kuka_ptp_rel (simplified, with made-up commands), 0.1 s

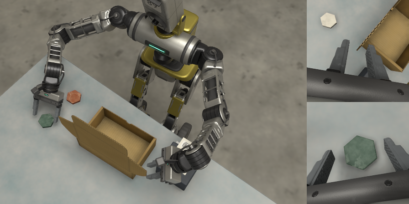R joints 55 53 -40 105 -126 77 28, 568 -275 41, 65 11 -75, 16 -99 0, 86. L joints 98 29 -41 41 -95 103 -47, 608 252 243, 30 -57 -77, -89 -45 -1, 30. Torso joints 399. Base. Camera 937 395 1403, -43 -20 -88, -49 87 4

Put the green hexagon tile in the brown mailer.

R: PTP_REL {A1 -0.71, A2 -0.14, A3 -0.26, A4 -0.25, A5 -0.58, A6 -0.86, A7 0.04}
